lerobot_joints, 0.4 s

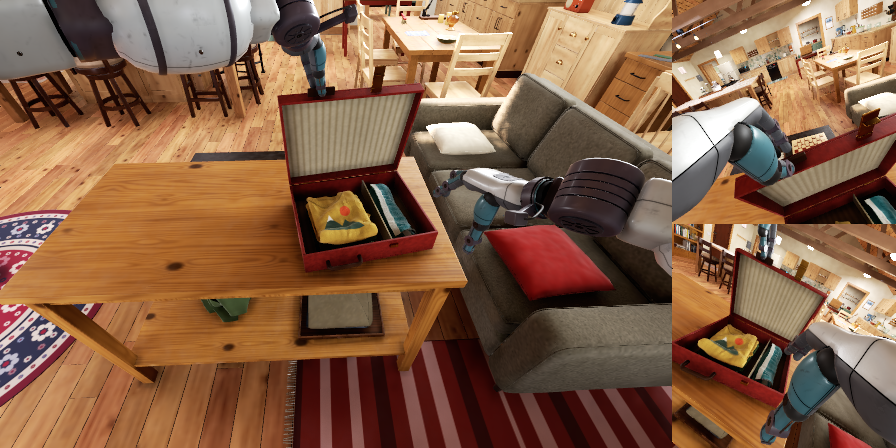R joints 88 77 -75 129 44 -44 57, 643 -258 1023, 22 20 -96, 94 21 26, 119, tips 22 -14 152, 30 130 154, 6 130 155. L joints 126 29 -100 86 54 -60 86, 941 39 1195, 29 -18 -94, -94 -23 -24, 15, tips 21 -40 154, 30 -75 155, 6 -75 155. Torso joints 484. Base. Head 0 45. Camera 195 0 1450, 71 0 -71, 0 -100 0
{"right_j1.pos": 87.6, "right_j2.pos": 77.0, "right_j3.pos": -75.2, "right_j4.pos": 129.1, "right_j5.pos": 44.3, "right_j6.pos": -43.7, "right_j7.pos": 57.3, "right_grip.pos": 100, "right_thumb_x.pos": 21.6, "right_thumb_y.pos": -14.1, "right_thumb_z.pos": 151.7, "right_index_x.pos": 30.1, "right_index_y.pos": 129.6, "right_index_z.pos": 153.6, "right_middle_x.pos": 5.5, "right_middle_y.pos": 130.2, "right_middle_z.pos": 154.9, "left_j1.pos": 125.8, "left_j2.pos": 29.3, "left_j3.pos": -100.3, "left_j4.pos": 85.6, "left_j5.pos": 53.9, "left_j6.pos": -60.4, "left_j7.pos": 86.0, "left_grip.pos": 12, "left_thumb_x.pos": 21.3, "left_thumb_y.pos": -40.0, "left_thumb_z.pos": 153.8, "left_index_x.pos": 30.0, "left_index_y.pos": -75.2, "left_index_z.pos": 154.7, "left_middle_x.pos": 6.0, "left_middle_y.pos": -75.1, "left_middle_z.pos": 154.7, "t1.pos": 484.0, "forward.pos": 0.0, "left.pos": 0.0, "turn_left.pos": 0.0, "pan.pos": -0.1, "tilt.pos": 45.0}

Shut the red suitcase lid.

{"right_j1.pos": 87.6, "right_j2.pos": 77.0, "right_j3.pos": -75.2, "right_j4.pos": 129.1, "right_j5.pos": 44.3, "right_j6.pos": -43.7, "right_j7.pos": 57.3, "right_grip.pos": 100, "right_thumb_x.pos": 21.8, "right_thumb_y.pos": -14.1, "right_thumb_z.pos": 151.7, "right_index_x.pos": 30.0, "right_index_y.pos": 128.9, "right_index_z.pos": 154.3, "right_middle_x.pos": 5.5, "right_middle_y.pos": 130.4, "right_middle_z.pos": 154.9, "left_j1.pos": 125.5, "left_j2.pos": 29.3, "left_j3.pos": -100.3, "left_j4.pos": 85.5, "left_j5.pos": 53.6, "left_j6.pos": -60.2, "left_j7.pos": 86.2, "left_grip.pos": 12, "left_thumb_x.pos": 21.3, "left_thumb_y.pos": -40.0, "left_thumb_z.pos": 153.7, "left_index_x.pos": 29.9, "left_index_y.pos": -74.9, "left_index_z.pos": 154.7, "left_middle_x.pos": 6.0, "left_middle_y.pos": -74.9, "left_middle_z.pos": 154.7, "t1.pos": 484.0, "forward.pos": 0.0, "left.pos": 0.0, "turn_left.pos": 0.0, "pan.pos": -0.1, "tilt.pos": 45.0}
